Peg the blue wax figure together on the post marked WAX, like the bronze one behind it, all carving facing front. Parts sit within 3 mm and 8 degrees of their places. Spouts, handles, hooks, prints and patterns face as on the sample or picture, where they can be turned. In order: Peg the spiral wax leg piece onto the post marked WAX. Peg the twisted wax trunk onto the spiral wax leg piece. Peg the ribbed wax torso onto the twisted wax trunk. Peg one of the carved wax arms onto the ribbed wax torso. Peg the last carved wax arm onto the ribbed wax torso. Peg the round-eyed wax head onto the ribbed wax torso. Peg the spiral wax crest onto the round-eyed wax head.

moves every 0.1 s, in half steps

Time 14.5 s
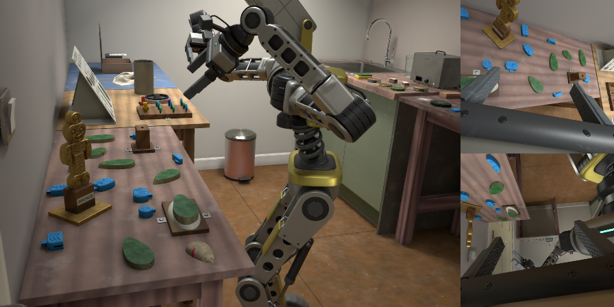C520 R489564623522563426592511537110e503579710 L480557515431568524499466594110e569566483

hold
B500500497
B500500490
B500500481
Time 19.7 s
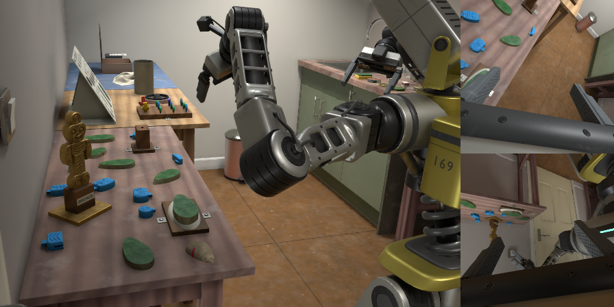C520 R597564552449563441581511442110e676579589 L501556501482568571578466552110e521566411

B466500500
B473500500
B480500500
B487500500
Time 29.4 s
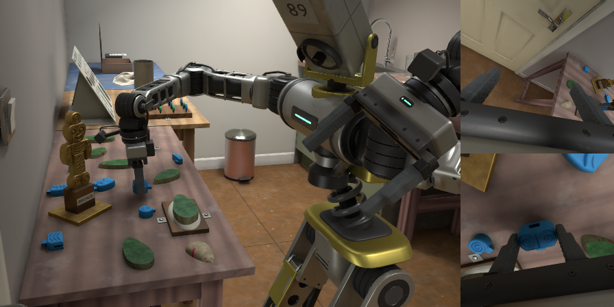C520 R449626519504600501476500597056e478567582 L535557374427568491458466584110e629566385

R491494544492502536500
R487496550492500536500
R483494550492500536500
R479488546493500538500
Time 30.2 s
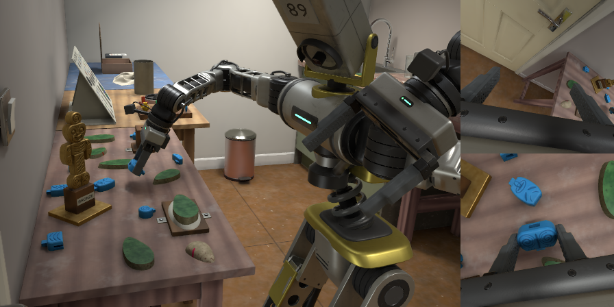C520 R441621539452587490477499597056e502568606 L535557374427568491458466584110e629566385

R481478547494498535500
R483476550494498535500
R484476552493498533500
R485474554491498532500
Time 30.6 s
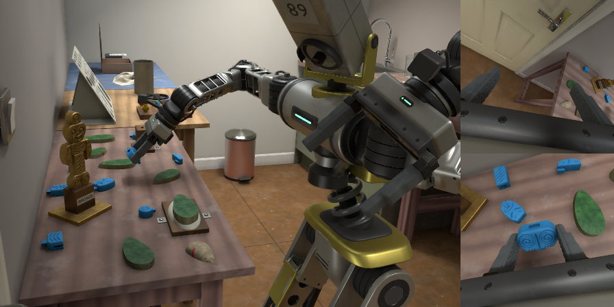C520 R437616550432572485476498597056e517569613 L535557374427568491458466584110e629566385

R486474558491498532500
R489472561491498532500e583506517 Le502500499
R490472563491498532500
R489470566491498532500
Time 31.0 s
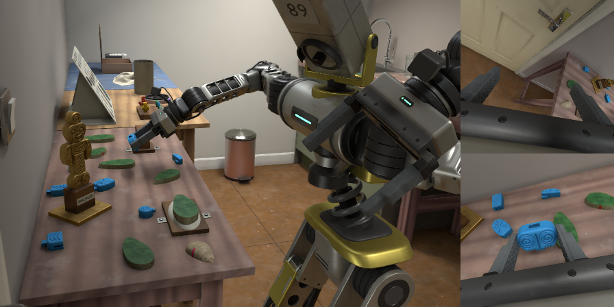C520 R435610563418553480475498597056e535569617 L535557374427568491458466584110e629566385

R492470569492498529500
R493468570492498529500
R493468570492498529500
R495470569491496527500
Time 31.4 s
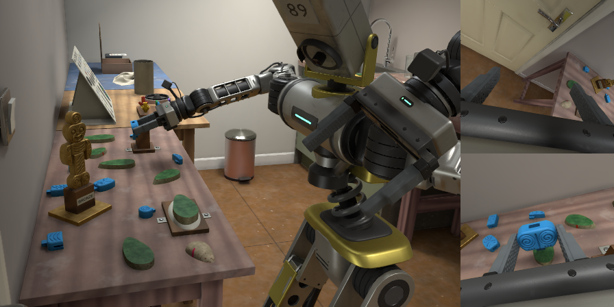C520 R433603578409534476474499596056e548570617 L535557374427568491458466584110e629566385

R495472566491496527500
R496480571491498524500
R495490576492498519500e510492500
R496506591e493466500
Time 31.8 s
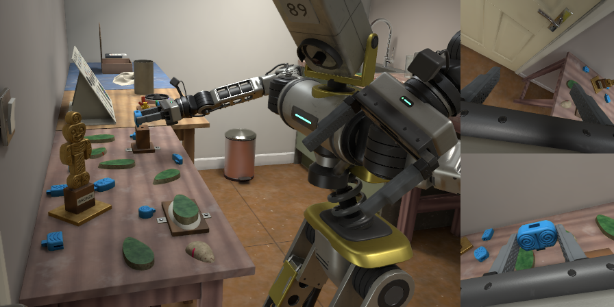C520 R433600594406518472472500596056e553570617 L535557374427568491458466584110e629566385

R498516600e481454502
R498520590e474466502
R498518570e478480501
R500514540e486492501
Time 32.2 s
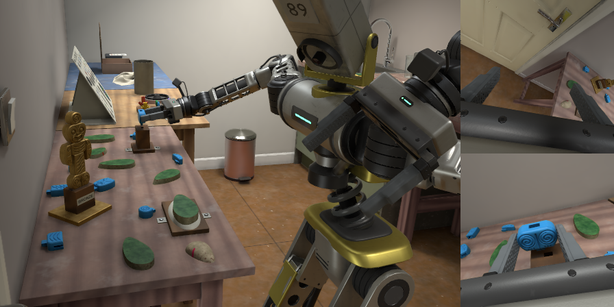C520 R432604611406518472472500596056e549563617 L535557374427568491458466584110e629566385

R500508517e493498500
hold
hold
hold
R500504500501500502500
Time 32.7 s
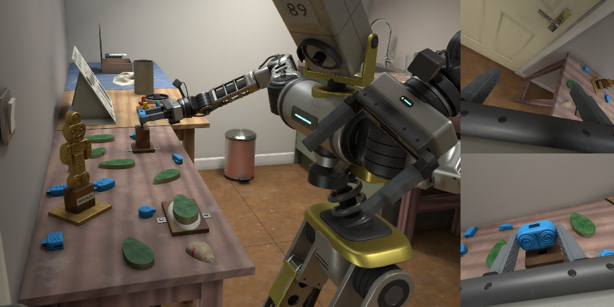C520 R432605612406518472472500596056e548563617 L535557374427568491458466584110e629566385

R500506500
R498508501500500503500
R500508500
R500510500
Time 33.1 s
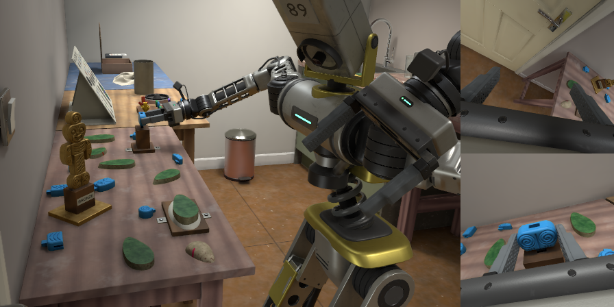C520 R432607612405516472472500596056e547564617 L535557374427568491458466584110e629566385

R500510500
R500516500502500499500
R498522501
R498524501
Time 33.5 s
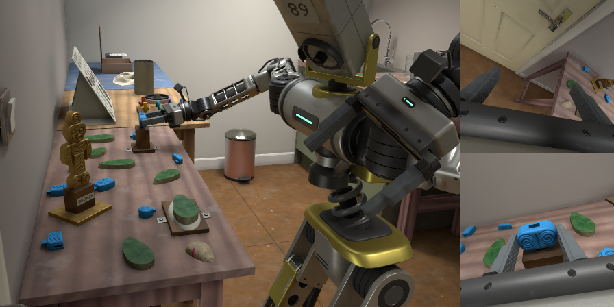C520 R432608612405515472472499596056e547566617 L535557374427568491458466584110e629566385

hold
hold
R497530502503500490500
R497538502503500488500
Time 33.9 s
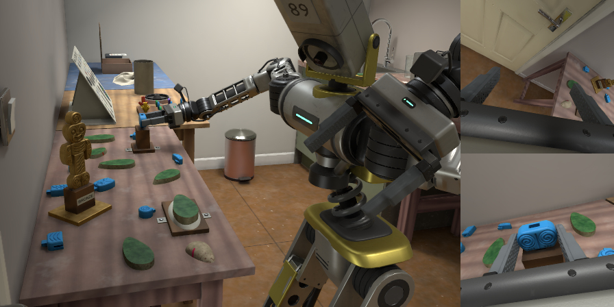C520 R432608612405515472471499596056e547566617 L535557374427568491458466584110e629566385

R495544504502502486500
R495550504504502485500
hold
R497534510
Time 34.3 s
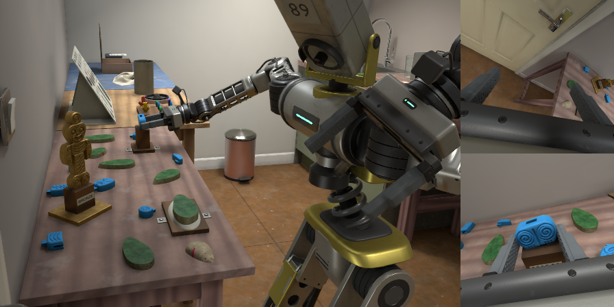C520 R432610612406518472471499596057e545566617 L535557374427568491458466584110e629566385

R499516508501502494500
R502500506499502498500
R502498506
R502496506500502500500
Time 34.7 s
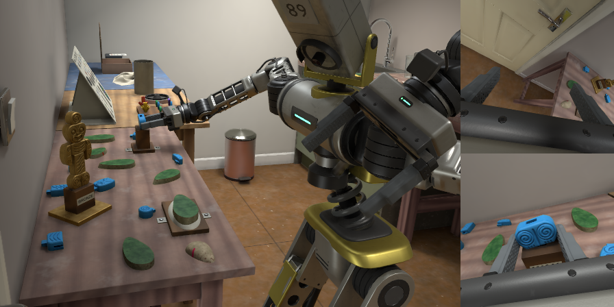C520 R432610612406518472471500596056e546565617 L535557374427568491457466584110e629566385

hold
hold
R502504506497502500500
R500510507494502499500
R500518507492502499500
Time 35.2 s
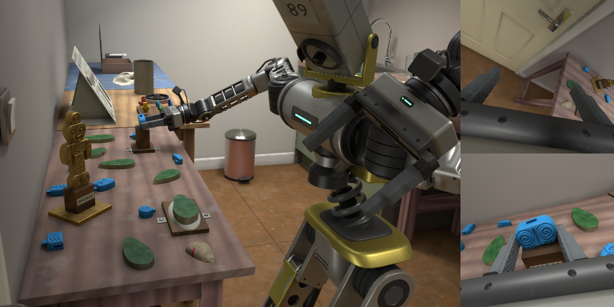C520 R432610612406517472471502596056e545566617 L535557374427568491458466584110e629566385

R498524507490502497500
R498532507492502496500
R498540507492502493500
R496546505493502490500
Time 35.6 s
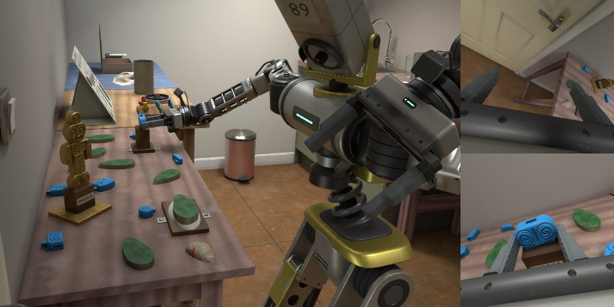C520 R432611612405511471471508595057e544567617 L536557374427568491458466584110e629566385

R495550506495500486500
R498550507496500485500
R498546507496500485500
R498530504494500489500
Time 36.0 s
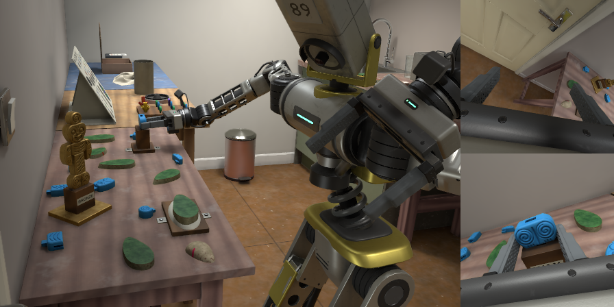C520 R432611612405509470471508595056e543568617 L536557374427568491458466584110e629566385

R500512503495500494500
R501508502495500494500
hold
hold
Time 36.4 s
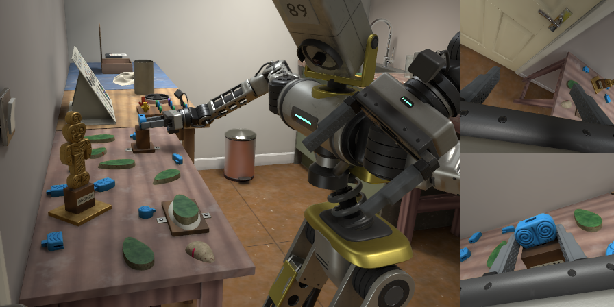C520 R432611612405509470471509595056e544568617 L535557374427568491457466584110e629566385

hold
R501508502495500496510
R501508502495500496508
hold
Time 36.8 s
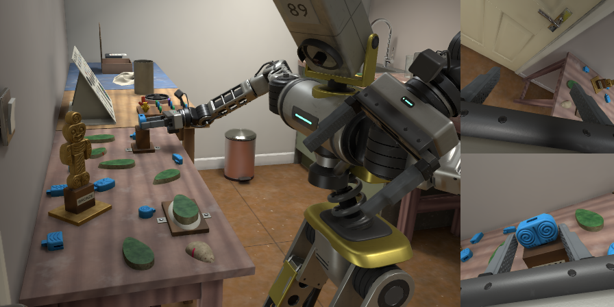C520 R432611612405509470471511595064e544568617 L535557374427568491458466584110e629566385

R500508503499502496500
hold
R500498503502500499500
R500488503503500500500
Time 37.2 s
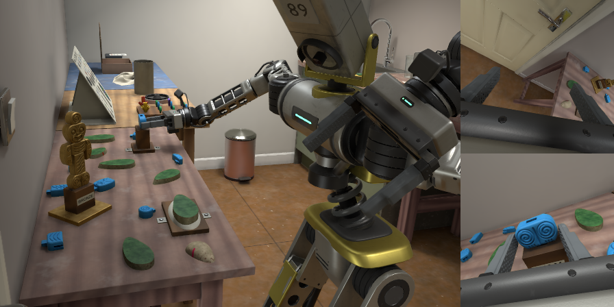C520 R432611612405509470471510595064e544568617 L535557374427568491458466584110e629566385

R500486500501500502460
R500494497500500500460
R500500500500500500460
R500500500500500500490
R500500500500500500490
R499500498500500500490
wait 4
R500506500499500498500
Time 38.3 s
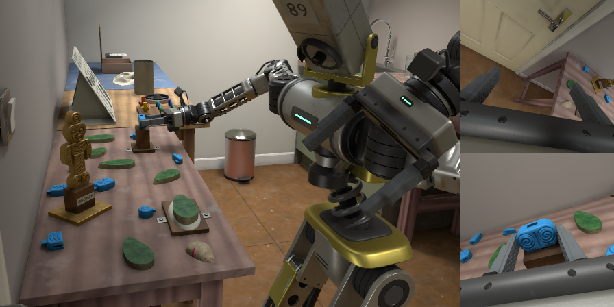C520 R432609612405509470471509595056e545567617 L535557374427568491458466584110e629566385

R498514501496500498500
R498520501
R497528502496500495500
R498534504497500492500e491510502
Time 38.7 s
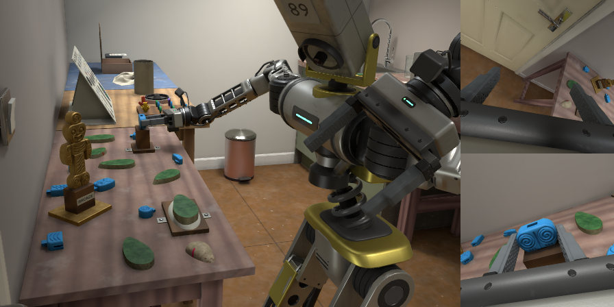C520 R432609612405507470471511595056e544568617 L535557374427568491458466584110e629566385

R498540504497500492500
R498542504
R498538504
R500520503501502492500
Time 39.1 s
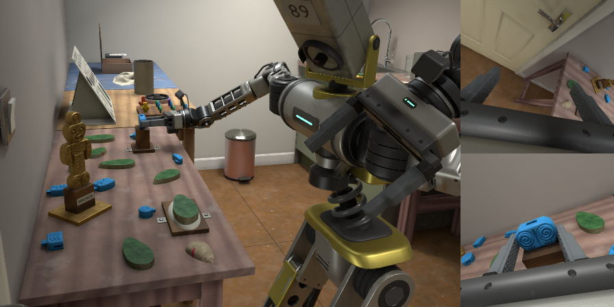C520 R432610612405504469470513595057e544569617 L536557374427568491458466584110e629567384

R501508502499502496500
R501504502
hold
hold
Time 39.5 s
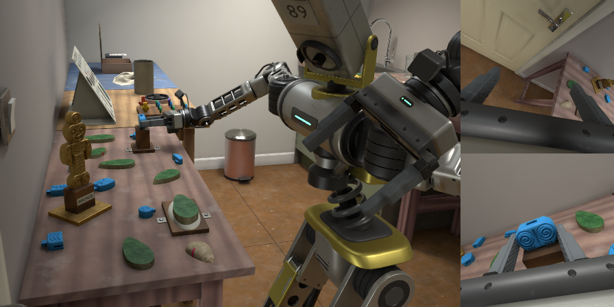C520 R432610612405505470471514595056e545569617 L535557374427568491457466584110e629567384

R501510502
R500516503
R500522503
R500528503502500496500
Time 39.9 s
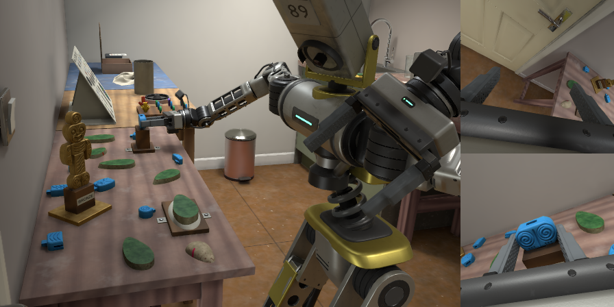C520 R432610612405504470471514595056e544570617 L535557374427568491458466584110e629567384

R498536504502500493500
R498542504
R496548505503502488500
R496552505
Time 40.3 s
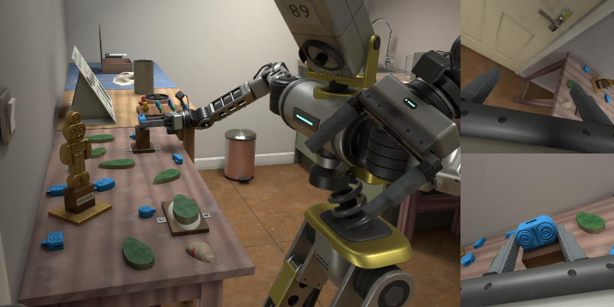C520 R431610612405504470470513595057e543570617 L536557374427568491458466584110e629567384

hold
R499544506500502493500
R494508505499500498500
hold
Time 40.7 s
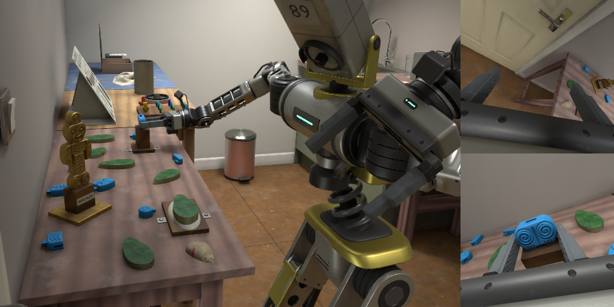C520 R431611612405505470471511595056e543570617 L536557374427568491458466584110e629567385

hold
R494508505497500500500
hold
R495504504
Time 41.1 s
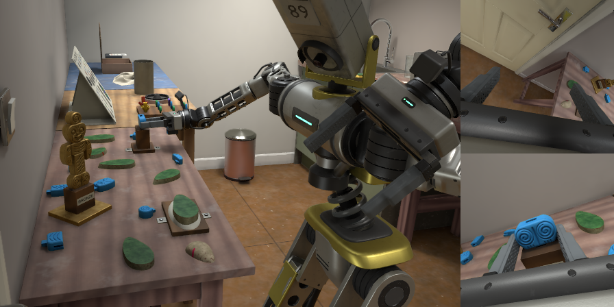C520 R431611612405505469470511595056e543569617 L535557374427568491458466584110e629567384

R495506504497500500512
hold
R495506504
hold
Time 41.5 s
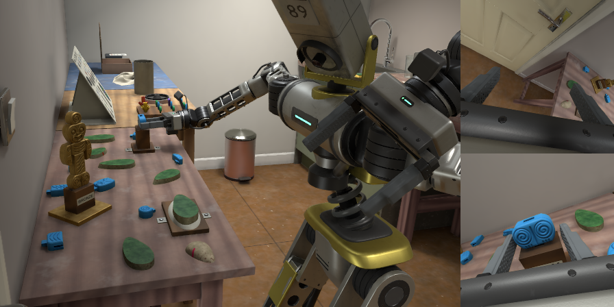C520 R431611612405506470471513595068e543569617 L535557374427568491458466584110e629567384

R498494501501500502500
R501476502509500498500
R504458502515502494500
R505450504520502493500
